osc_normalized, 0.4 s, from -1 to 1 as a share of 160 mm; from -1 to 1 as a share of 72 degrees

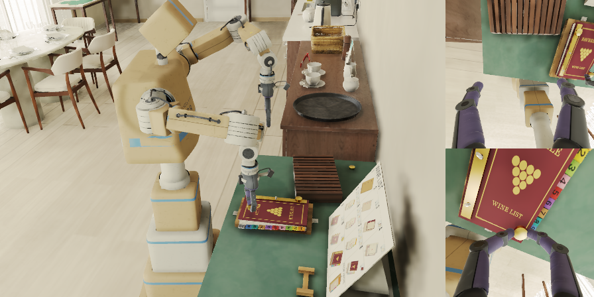R 316 -215 98, 0 0 -100, 24 -97 0, 18, tips 0 -16 145, 0 19 146. L 394 111 304, 0 0 -100, 0 -100 0, 126, tips 0 75 146, 0 -74 147. Base. Camera 318 -1424 1007, -6 87 -48, 100 4 -6

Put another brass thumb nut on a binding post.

[0.024, 0.498, 0.017, 0.000, 0.001, 0.418, 0.94, 0.000, 0.000, 0.000, 0.000, 0.000, 0.000, 0.000, 0.005, 0.000, 0.000, 0.000, 0.000, -1.00, 0.000, 0.000, 0.000, 0.000, 0.000, 0.000, 0.000, 0.000, 0.000]
